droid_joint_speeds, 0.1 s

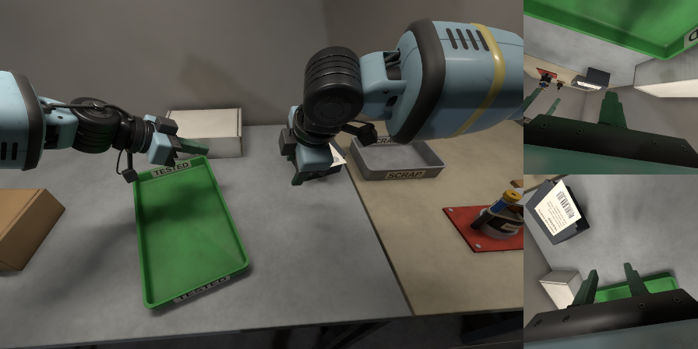R joints 128 33 -100 110 84 -77 -14, 507 -103 168, 30 7 -95, -95 -4 -30, 46. L joints 138 34 -136 94 1 17 99, 603 94 152, 34 -74 -58, 91 42 1, 0. Torso joints 437. Base. Head -5 46. Camera 177 -7 499, 69 -6 -72, -9 -100 0

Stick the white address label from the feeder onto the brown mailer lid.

[-0.12, 0.95, -0.28, 0.86, -1.63, 0.65, 0.14, 0.58, -0.03, 0.00, 0.01, -0.01, 0.00, 0.00, -0.01, 1.00, 0.004, 0.000, 0.000, 0.00, 0.00, 0.00]
